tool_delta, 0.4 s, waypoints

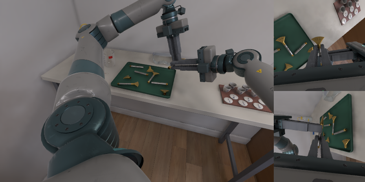R 169 311 540, -69 37 62, 28 93 -25, 10. L 189 305 576, 29 93 -25, 69 -38 -62, 12. Camera 469, 0 65 76, 100 0 0

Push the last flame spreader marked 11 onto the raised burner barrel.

R504499500500501501514 L497501500500499500488
